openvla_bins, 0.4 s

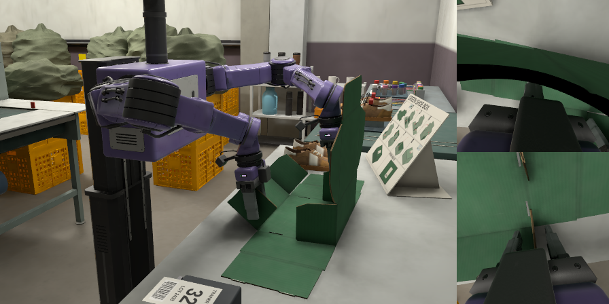R 73 149 1092, 16 97 20, -41 25 -88, 50. L 311 44 1251, 14 96 22, -41 26 -87, 0. Base. Camera 508, -1 -96 -28

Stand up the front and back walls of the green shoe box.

159 134 115 131 126 134 135 128 128 128 128 128 128 0 128 128 128
